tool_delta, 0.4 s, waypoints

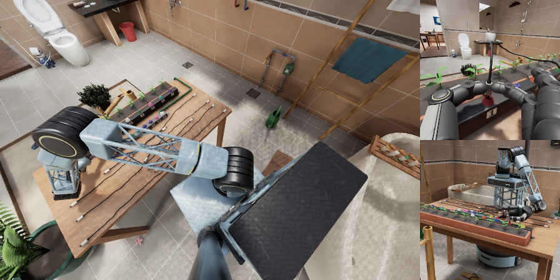R -752 723 378, -31 12 94, 95 -1 32, 5, tips 0 -17 158, 30 94 176, 0 11 161, -30 94 177. Base. Camera 829, 0 87 49, 100 0 0

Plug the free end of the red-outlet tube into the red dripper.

R504500499500500500495t500520486i500495502m500468475r500496501 B500500500
